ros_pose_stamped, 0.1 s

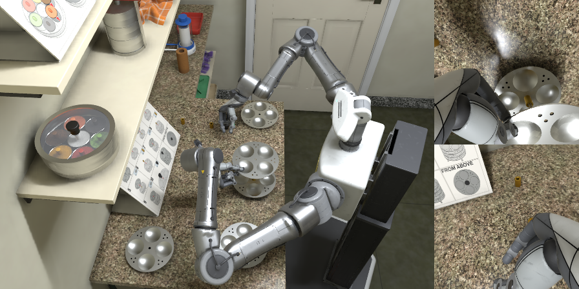R 545 -36 940, -28 60 -75, 87 -18 -47, 13, tips 15 30 134, 16 72 135, 7 47 80, -11 43 71. L 381 182 1007, -65 -72 -27, -10 -26 96, 0, tips 17 -43 134, 18 -56 135, 7 -48 68, -11 -47 60. Base. Camera 45 922 2141, 32 -55 -77, -89 -46 -4
right_pose: {position: {x: 0.5452, y: -0.0355, z: 0.9399}, orientation: {x: -0.765, y: -0.537, z: -0.064, w: 0.349}}
right_gripper: {position: 0.0130}
right_thumb: {thumb_x: 0.0153, thumb_y: 0.0303, thumb_z: 0.1338}
right_index: {index_x: 0.0162, index_y: 0.0717, index_z: 0.1353}
right_middle: {middle_x: 0.0071, middle_y: 0.0474, middle_z: 0.0797}
right_ring: {ring_x: -0.0107, ring_y: 0.0434, ring_z: 0.0712}
left_pose: {position: {x: 0.3815, y: 0.1820, z: 1.0072}, orientation: {x: 0.756, y: -0.249, z: -0.245, w: 0.554}}
left_gripper: {position: 0.0000}
left_thumb: {thumb_x: 0.0174, thumb_y: -0.0433, thumb_z: 0.1337}
left_index: {index_x: 0.0182, index_y: -0.0561, index_z: 0.1348}
left_middle: {middle_x: 0.0069, middle_y: -0.0484, middle_z: 0.0678}
left_ring: {ring_x: -0.0108, ring_y: -0.0467, ring_z: 0.0603}
base: {forward: 0.0000, left: 0.0000, turn_left: 0.000}

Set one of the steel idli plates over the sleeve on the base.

right_pose: {position: {x: 0.5454, y: -0.0356, z: 0.9398}, orientation: {x: -0.765, y: -0.537, z: -0.064, w: 0.349}}
right_thumb: {thumb_x: 0.0159, thumb_y: 0.0312, thumb_z: 0.1338}
right_index: {index_x: 0.0160, index_y: 0.0714, index_z: 0.1353}
right_middle: {middle_x: 0.0070, middle_y: 0.0474, middle_z: 0.0798}
right_ring: {ring_x: -0.0107, ring_y: 0.0434, ring_z: 0.0713}
left_pose: {position: {x: 0.3813, y: 0.1821, z: 1.0015}, orientation: {x: 0.756, y: -0.248, z: -0.245, w: 0.554}}
left_thumb: {thumb_x: 0.0208, thumb_y: -0.0738, thumb_z: 0.1184}
left_index: {index_x: 0.0239, index_y: -0.0262, index_z: 0.1179}
left_middle: {middle_x: 0.0069, middle_y: -0.0483, middle_z: 0.0681}
left_ring: {ring_x: -0.0108, ring_y: -0.0460, ring_z: 0.0607}
